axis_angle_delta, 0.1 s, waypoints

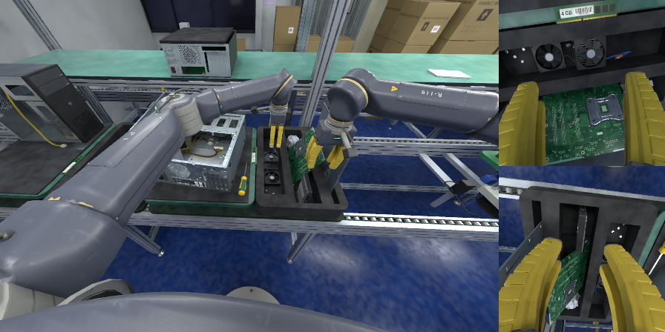R 517 -175 1075, -1 0 -100, -9 100 0, 51. L 720 -18 1019, 12 0 -99, 99 8 12, 98. Camera 99 11 1484, 67 9 -74, 14 -99 0

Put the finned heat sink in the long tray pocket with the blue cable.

done
